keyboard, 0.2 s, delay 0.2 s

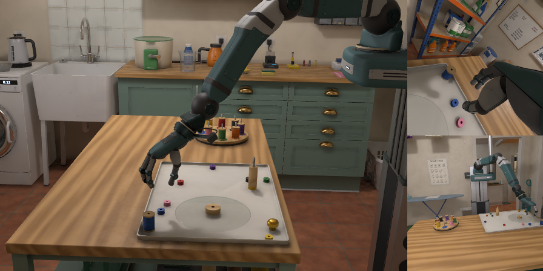R -105 510 1173, -8 100 -3, -92 -9 -39, 43, tips 15 18 124, 24 76 125, 6 76 125. Base. Camera 1469, 1 31 95, 100 -2 0

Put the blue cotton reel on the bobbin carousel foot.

> a8 f10 s30 q2
